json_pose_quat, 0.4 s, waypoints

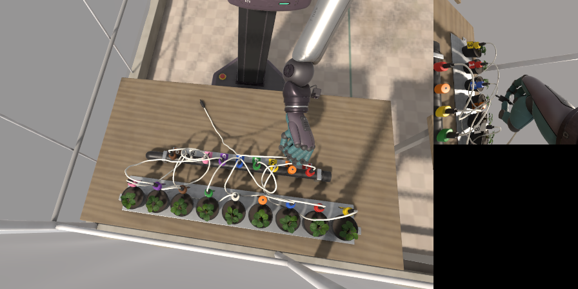R 665 135 218, 58 -37 -72, 72 65 24, 0, tips 19 37 105, 19 57 107, 7 46 63, -10 43 55, -22 42 50. Base. Camera 865 16 909, -30 -11 -95, -15 99 -7
{"arm": {"position": [0.665, 0.135, 0.218], "rotation": [0.372, 0.416, 0.829, -0.039], "gripper": 0.000, "thumb": [0.019, 0.037, 0.105], "index": [0.019, 0.057, 0.107], "middle": [0.007, 0.046, 0.063], "ring": [-0.010, 0.043, 0.055], "little": [-0.022, 0.042, 0.050]}, "base": [0.000, 0.000, 0.000]}

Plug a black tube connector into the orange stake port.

{"arm": {"position": [0.768, 0.088, 0.207], "rotation": [0.505, 0.296, 0.806, -0.086], "thumb": [0.023, 0.064, 0.085], "index": [0.025, 0.031, 0.085], "middle": [0.007, 0.046, 0.062]}}
